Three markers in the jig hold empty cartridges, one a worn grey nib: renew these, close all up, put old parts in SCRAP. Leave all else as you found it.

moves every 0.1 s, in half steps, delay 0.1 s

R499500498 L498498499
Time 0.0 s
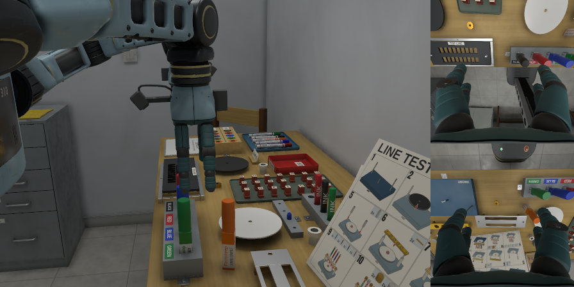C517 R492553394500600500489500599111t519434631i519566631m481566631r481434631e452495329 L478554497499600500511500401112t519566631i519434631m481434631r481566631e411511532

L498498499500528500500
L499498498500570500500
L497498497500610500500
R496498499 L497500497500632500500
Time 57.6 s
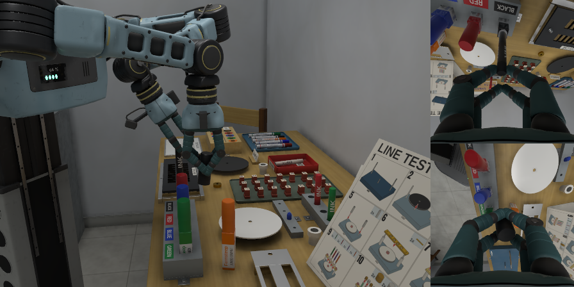C517 R494568437500600500600500506000t519500627i519506632m481505632r481499627e432497395 L479567479548587514472500596009t518512630i519486630m481495628r481505628e498497528

L500498500e500492500
L499488502
L499482502
L499476502
L498480501
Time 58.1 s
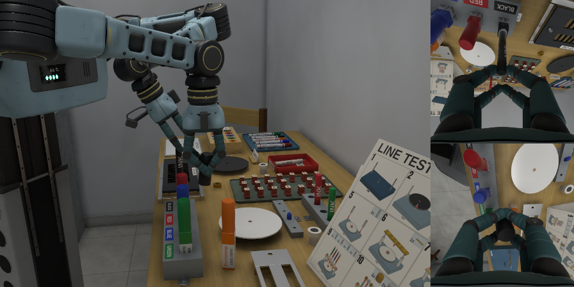C517 R494568437500600500600500506000t519500627i519506632m481505632r481499627e432497395 L480566479548587514472500596009t519512630i519486630m481495628r481505628e498495529

hold
hold
hold
hold
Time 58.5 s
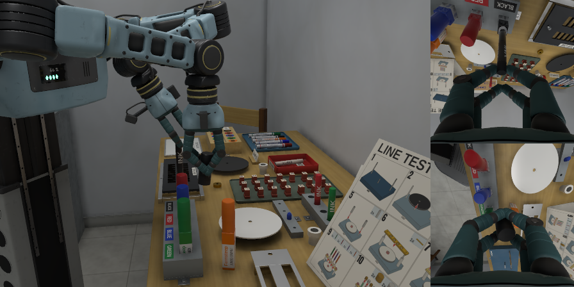C517 R494568437500600500600500506000t519500627i519506632m481505632r481499627e432497395 L480564479548587514472500596009t519512630i519486630m481495628r481505628e498495529

L500508500
L503516503
L503524503
L501524502
L499518502
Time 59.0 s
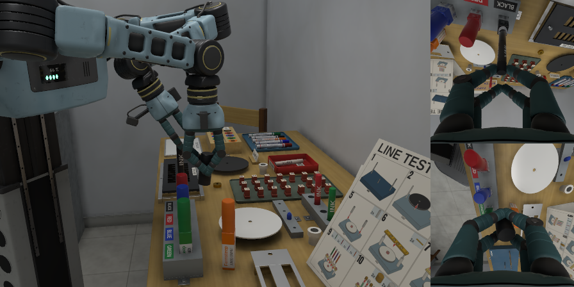C517 R494568437500600500600500506000t519500627i519506632m481505632r481499627e432497395 L481567480548586514472500596009t519512630i519486630m481495628r481505628e498496529

hold
hold
hold
hold
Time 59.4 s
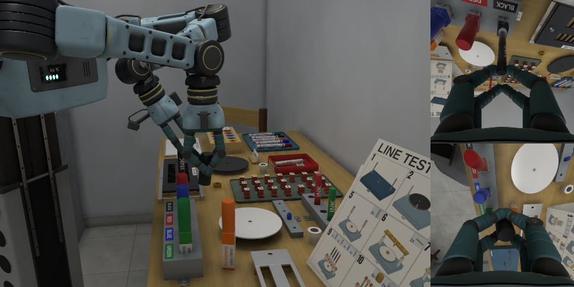C517 R494568437500600500600500506000t519500627i519506632m481505632r481499627e432497395 L481568480548586514472500596009t519512630i519486630m481495628r481505628e498497529

hold
L498518499
L496538499
L496562499
L496580501
L496586501e500540479
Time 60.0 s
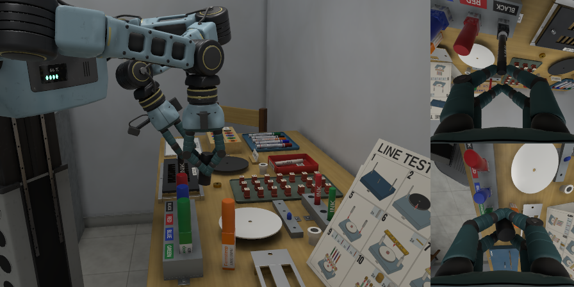C517 R494568437500600500600500506000t519500627i519506632m481505632r481499627e432497395 L481574480548586515472499596009t519512630i519486630m481495628r481505628e499501527

L496586501
L496570501
L496554501
L498532501
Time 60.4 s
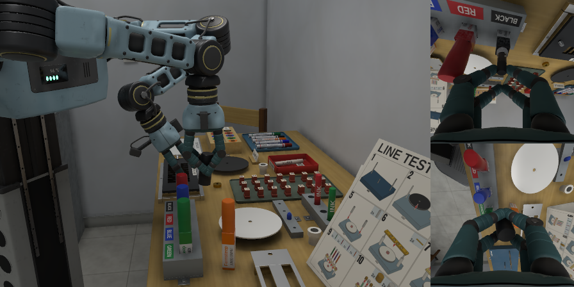C517 R494568437500600500600500506000t519500627i519506632m481505632r481499627e431498395 L480587480548586515472499596009t519512630i519486630m481495628r481505628e498507524

hold
hold
hold
L498500499
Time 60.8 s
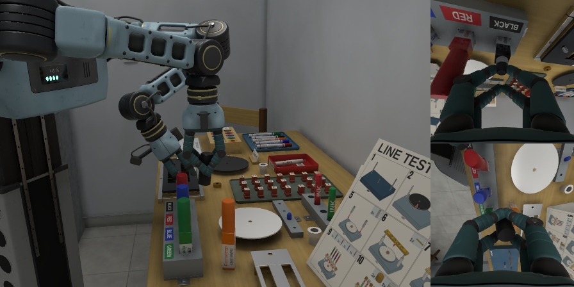C517 R494568437500600500600500506000t519500627i519506632m481505632r481499627e431498395 L480590480548586514472500596009t519512630i519486630m481495628r481505628e498508523

hold
Lt500490496i500518491m500512494r500488494
Lt500497499i500506498m500504498r500496498
Lt500501500i500499500m500499500r500501500
Lt500503500i500497500m500497500r500503500
Lt500505500i500495500m500495500r500505500
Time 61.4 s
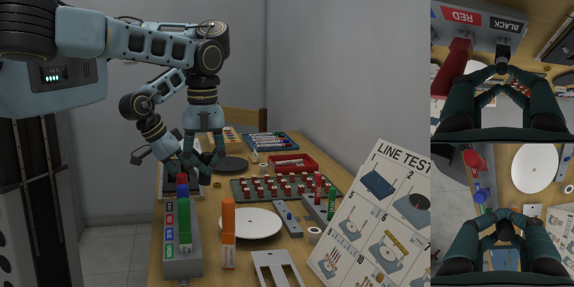C517 R494568437500600500600500506000t519500627i519506632m481505632r481499627e431498395 L480590480548586514472500596014t519514630i519484631m481493628r481507628e498508523

Lt500507500i500493500m500491501r500509501
Li500496500m500490502r500510502
Lm500491502r500509502
L498494501m500494502r500506502
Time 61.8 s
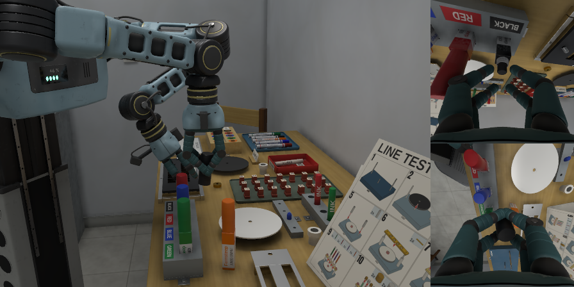C517 R494568437500600500600500506000t519500627i519506632m481505632r481499627e431498395 L480590480548586514472500596025t519520630i519479631m481484630r481516630e498508523

L498476501
L498450501t500500501m500498501r500502501
L503416503499500502500
R495498503 L512392510499500504500m500499500r500501500
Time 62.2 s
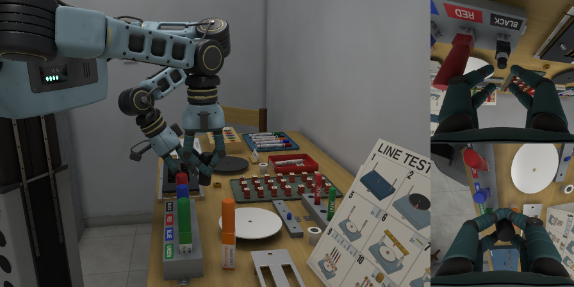C517 R494568437500600500600500506000t519500627i519506632m481505632r481499627e431498395 L480584480548587514472500596026t519521631i519479631m481480631r481520631e499505525

R491498516501494498500 L541400531496500513500
R484498531501486496500 L571424555492500525500e493452661
R475498553502472494500 L597454578489500534500e475472699
R468498572502462494500 L613472589488498538500
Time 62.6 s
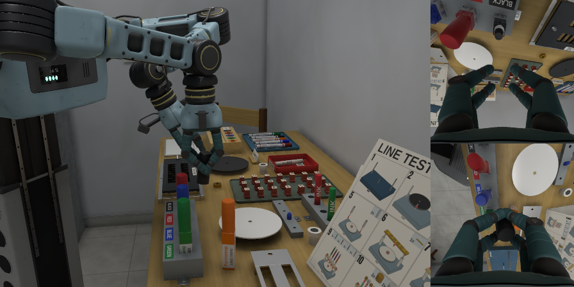C517 R492568441501600501599498512000t519500627i519506632m481505632r481499627e431497395 L489572486538592511472500596026t519521631i519479631m481480631r481520631e498497546

R462500584504456493500 L616482592488500540500
R458500590504454493500 L619484591488500540500
R457500592504452493500 L617486590488500540500
R458500590505452491500 L614486587488500538500
